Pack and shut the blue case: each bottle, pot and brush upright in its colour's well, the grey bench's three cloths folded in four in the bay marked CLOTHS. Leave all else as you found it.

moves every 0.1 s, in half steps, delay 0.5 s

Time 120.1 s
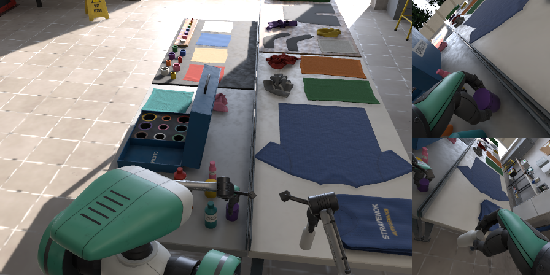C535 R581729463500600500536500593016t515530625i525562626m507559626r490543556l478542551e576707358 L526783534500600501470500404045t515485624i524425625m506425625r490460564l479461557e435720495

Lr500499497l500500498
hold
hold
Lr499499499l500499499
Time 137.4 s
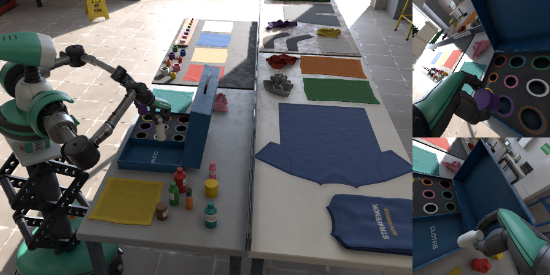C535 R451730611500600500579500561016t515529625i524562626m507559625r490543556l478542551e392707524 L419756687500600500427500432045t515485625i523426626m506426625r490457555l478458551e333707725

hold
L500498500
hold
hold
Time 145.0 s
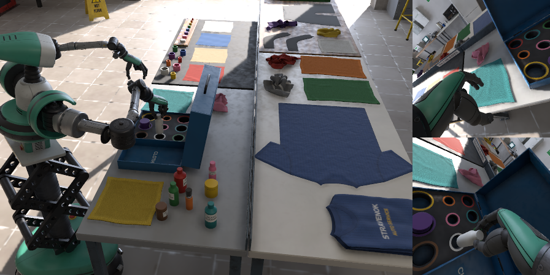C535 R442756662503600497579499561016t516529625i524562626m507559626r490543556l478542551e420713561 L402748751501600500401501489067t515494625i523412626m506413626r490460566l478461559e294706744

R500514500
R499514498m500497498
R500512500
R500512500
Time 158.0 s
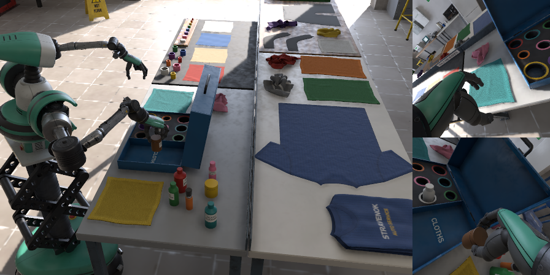C535 R444749609500600500587500549038t515518624i524571625m506572625r490542556l478542551e384704519 L402748751501600500401501489067t515494625i523412626m506413626r490460566l478461559e294706744

R457502582502488499500e551514562
R451500579501488497500
R448498578503486496500
R446500577504486498500
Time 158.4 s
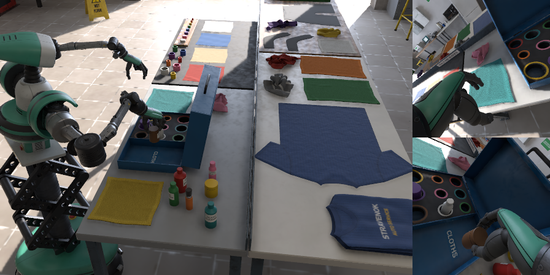C535 R439751628500600500581500558038t515518624i524571625m506572625r490542556l478542551e400708530 L402748751501600500401501489067t515494625i523412626m506413626r490460566l478461559e294706744

R447502574502488499500
R451516565501488497500
R464540550501492497500
R479554530500496500500
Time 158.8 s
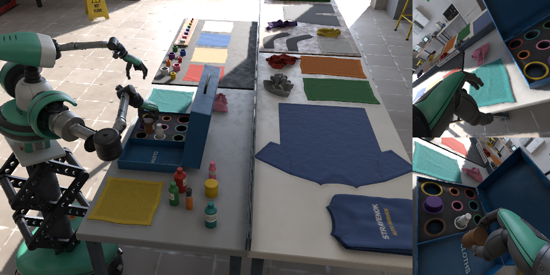C535 R430752646501600500575499566038t515518624i524571625m506572625r490542556l478542551e411712544 L402749750501600500401501489067t515494625i523412626m506413626r490460566l478461559e294706744

R490554511
R496544502
R499532498e497504495
R499518498
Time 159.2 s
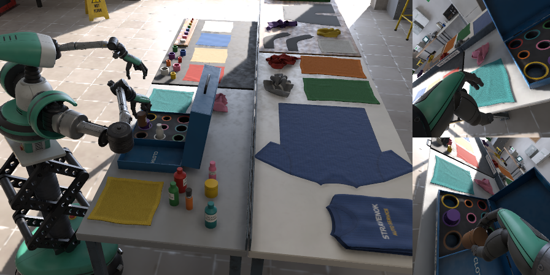C535 R419753662503600501568497573038t515518624i524571625m506572625r490542556l478542551e419715559 L402748751501600500401501489067t515494625i523412626m506413626r490460566l478461559e294706744

hold
R500502500t502518497m499490497r500501499
hold
hold
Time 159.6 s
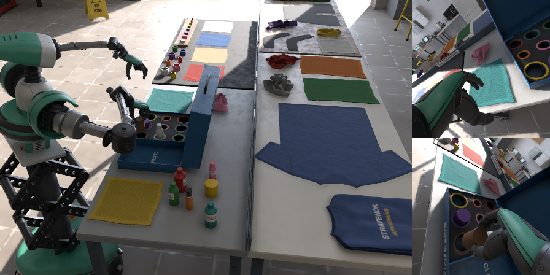C535 R416764666503600501567497574038t515518624i524571625m506572625r490542556l478542551e420720563 L402748751501600500401501489067t515494625i523412626m506413626r490460566l478461559e294706744

R500508500
R500516500497500499500
R501520502496500500500
R503518501
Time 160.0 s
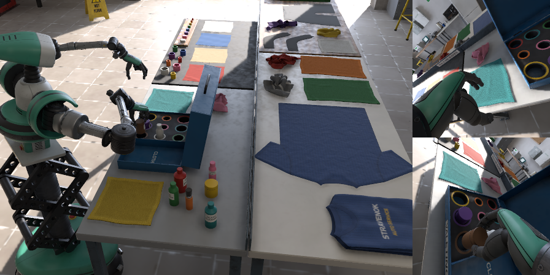C535 R416767666503600501567497574038t515518624i524571625m506572625r490542556l478542551e419720563 L402749751501600500401501489067t515494625i523412626m506413626r490460566l478461559e294706744

R502516499
R500516500
R500516500
R500514500
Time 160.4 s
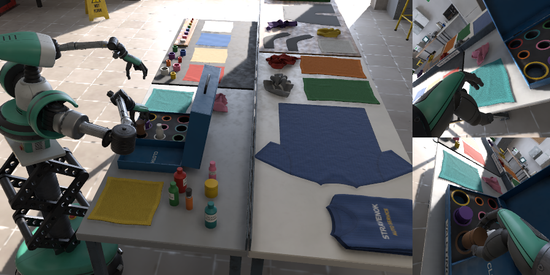C535 R416769666503600501567497574038t516518624i524571625m506571625r490543556l478542551e419721563 L402748750501600500401501489067t515494625i523412626m506413626r490460566l478461559e294706744

R500514500
R500516500
R500516500t500518496m500491497
R500514500
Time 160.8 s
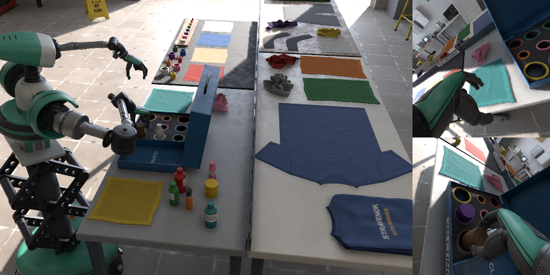C535 R417773666503600499567499574038t516518624i524571625m506571625r490543556l478542551e419722564 L402748751501600500401501489067t515494625i523412626m506413626r490460566l478461559e294706744

R500514500
R500516500
R500514500
R500512500
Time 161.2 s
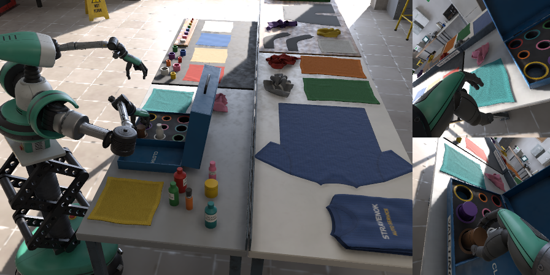C535 R417776666503600499567499574038t516518624i524571625m506571625r490543556l478542551e419724564 L402748751501600500401501489067t515494625i523412626m506413626r490460566l478461559e294706744

R502508499
hold
R502508499
hold
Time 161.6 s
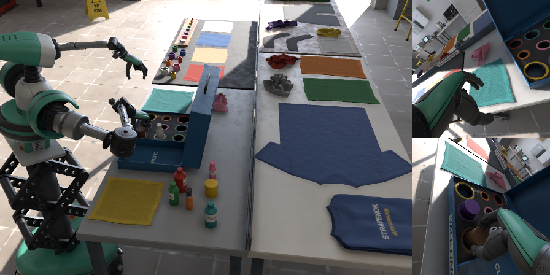C535 R417780667503600499567499574038t516518624i524571625m506571625r490543556l478542551e419726564 L402748751501600500401501489067t515494625i523412626m506413626r490460566l478461559e294706744

R499508498498500501500t500514498i499494499m500494498
R501502497t500505500i500498500m500498500
R502498499t500499500i500501500m500501500
Rt500499500i500501500m500501500
Rt500499500i500502500m500502500
